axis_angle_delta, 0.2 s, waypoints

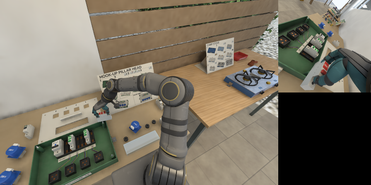R 462 149 164, -1 -1 -100, 19 98 -1, 39, tips 13 9 104, 18 61 105, 3 61 105. Base. Camera 14 124 731, 64 -30 -70, -43 -90 0

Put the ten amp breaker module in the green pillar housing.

position: -0.5 6.7 -0.1; rotation: 0.02 -0.01 -1.00 20.8; gripper: 2.6; thumb: 0.2 2.3 -0.4; index: -0.1 -1.5 -0.4; middle: 0.0 -0.8 -0.2
base: 0.1 -0.1 0.0
